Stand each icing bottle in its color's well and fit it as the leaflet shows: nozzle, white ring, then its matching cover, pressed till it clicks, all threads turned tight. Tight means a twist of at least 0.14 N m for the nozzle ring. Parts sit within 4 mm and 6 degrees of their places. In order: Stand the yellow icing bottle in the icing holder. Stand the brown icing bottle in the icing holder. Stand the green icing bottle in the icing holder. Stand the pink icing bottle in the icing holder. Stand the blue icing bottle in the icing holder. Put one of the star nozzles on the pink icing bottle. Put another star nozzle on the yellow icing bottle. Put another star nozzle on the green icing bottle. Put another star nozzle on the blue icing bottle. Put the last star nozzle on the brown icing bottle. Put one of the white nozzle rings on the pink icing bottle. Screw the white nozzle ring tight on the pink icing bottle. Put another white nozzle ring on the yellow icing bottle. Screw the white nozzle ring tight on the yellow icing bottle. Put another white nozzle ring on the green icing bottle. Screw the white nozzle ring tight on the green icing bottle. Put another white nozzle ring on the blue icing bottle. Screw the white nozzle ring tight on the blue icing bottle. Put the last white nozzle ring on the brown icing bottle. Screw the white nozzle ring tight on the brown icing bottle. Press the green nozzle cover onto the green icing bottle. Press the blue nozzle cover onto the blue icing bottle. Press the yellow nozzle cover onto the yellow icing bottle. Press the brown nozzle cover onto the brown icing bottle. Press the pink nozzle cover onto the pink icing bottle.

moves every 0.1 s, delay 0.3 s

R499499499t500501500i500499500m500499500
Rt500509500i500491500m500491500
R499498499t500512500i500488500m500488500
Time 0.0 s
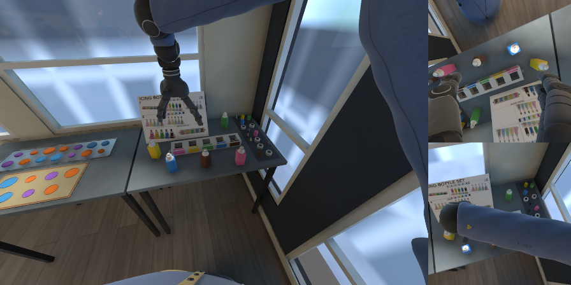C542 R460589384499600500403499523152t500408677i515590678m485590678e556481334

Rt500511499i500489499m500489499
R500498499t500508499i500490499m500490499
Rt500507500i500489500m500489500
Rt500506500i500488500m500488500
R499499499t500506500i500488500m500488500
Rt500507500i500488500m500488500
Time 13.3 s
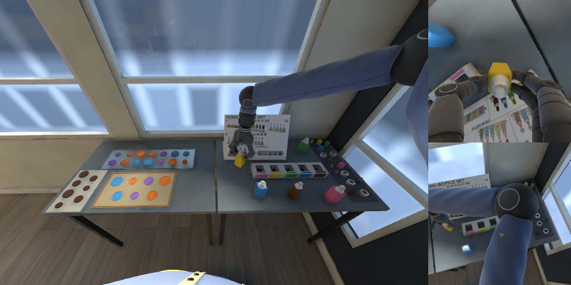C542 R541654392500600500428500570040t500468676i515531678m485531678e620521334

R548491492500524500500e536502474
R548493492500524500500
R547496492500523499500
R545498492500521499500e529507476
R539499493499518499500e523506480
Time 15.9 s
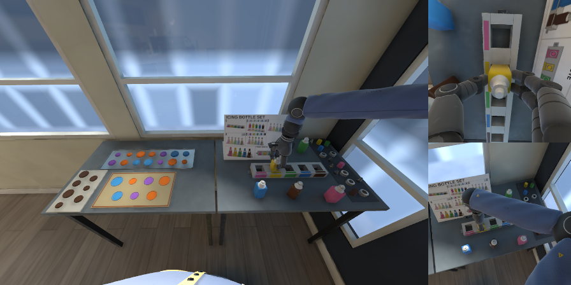C542 R588665385500600500502500600040t500468676i515531678m485531678e653532312

Rt500498500i500503500m500503500
Rt500498500
hold
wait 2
Rt500499500i500501500m500501500
R499497499t500496500i500504500m500504500
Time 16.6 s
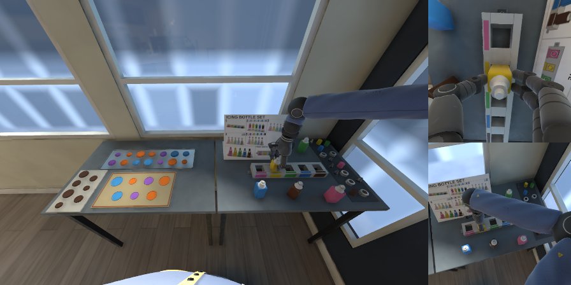C542 R588666385500600500502500600047t500465676i515534678m485534678e653532312

R499488500
R499477500
R498466499500499500500
R499460495500497500500e503479490
R505463484500492500500e509478482
R510471471500487500500e516483474
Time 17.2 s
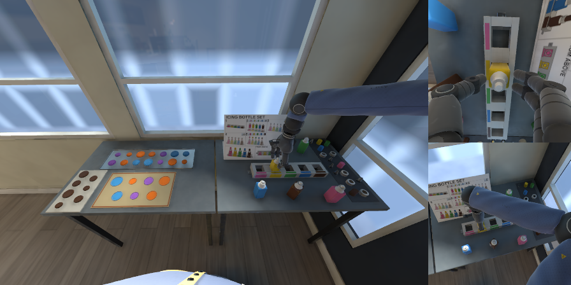C542 R588659385500600500502500600054t500461676i515538678m485538678e653530311

R514481462500484500500
R516487458499483499500
R516493456499484499500
R514497457499484500500e522500466
R514501459499484500500e520502468
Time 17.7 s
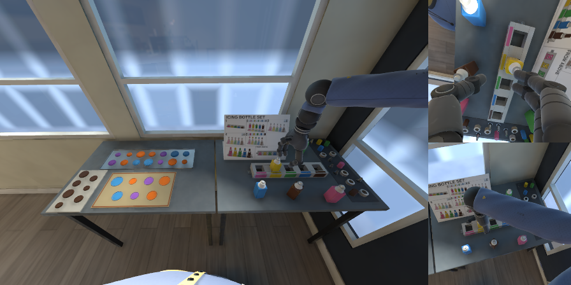C542 R593644372500600501480499598054t500461676i515538678m485538678e660520299

R513505462499485500500e517506472
R509509472499489500500
R505512482499492500500
R502509491499495500500
R499505497
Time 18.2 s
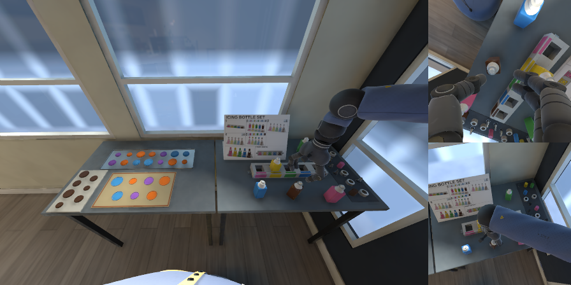C542 R601645350500600501452499588054t500461676i515538678m485538678e672520281

R498501499500499499500
hold
R499498499500500500500
hold
R499500500
